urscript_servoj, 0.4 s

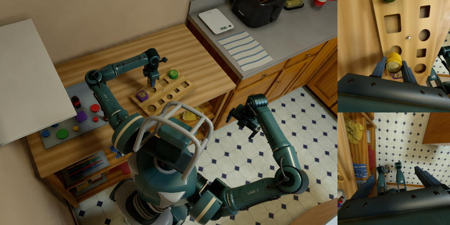R joints 149 29 -121 100 -41 87 -125, 387 -124 291, 1 0 -100, 0 -100 0, 110. L joints 95 79 -86 103 93 -98 -1, 410 420 107, 1 0 -100, -43 -90 0, 41. Torso joints 329. Base. Camera -302 -172 1299, 45 28 -85, 65 -75 10
servoj([2.6008, 0.4987, -2.1171, 1.7451, -0.7213, 1.5210, -2.1748]) # right
rq_move(0) # right
servoj([1.6532, 1.3705, -1.5034, 1.8035, 1.6219, -1.7031, -0.0108]) # left
rq_move(159) # left
set_torso([0.329])
set_base([0.000, 0.000, 0.0000])

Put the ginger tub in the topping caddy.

servoj([2.5999, 0.4990, -2.1172, 1.7453, -0.7213, 1.5204, -2.1749]) # right
servoj([1.6943, 1.3427, -1.5793, 1.7959, 1.6230, -1.6607, 0.0082]) # left
rq_move(182) # left
set_base([0.000, 0.000, 0.0004])
